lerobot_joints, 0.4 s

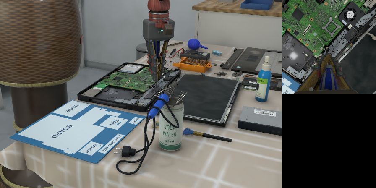R joints 37 33 38 81 0 28 -146, 496 -346 70, 0 0 -100, 94 33 0, 11. Torso joints 265. Base. Camera 416 -1443 457, 2 92 -39, 100 -2 1
{"j1.pos": 36.7, "j2.pos": 33.2, "j3.pos": 38.0, "j4.pos": 81.0, "j5.pos": 0.1, "j6.pos": 27.8, "j7.pos": -146.1, "grip.pos": 8, "t1.pos": 265.0, "forward.pos": 0.0, "left.pos": 0.0, "turn_left.pos": 0.0}

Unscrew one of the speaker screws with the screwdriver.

{"j1.pos": 36.7, "j2.pos": 33.1, "j3.pos": 37.9, "j4.pos": 81.0, "j5.pos": 0.2, "j6.pos": 28.0, "j7.pos": -139.6, "grip.pos": 1, "t1.pos": 265.0, "forward.pos": 0.0, "left.pos": -0.1, "turn_left.pos": 0.0}
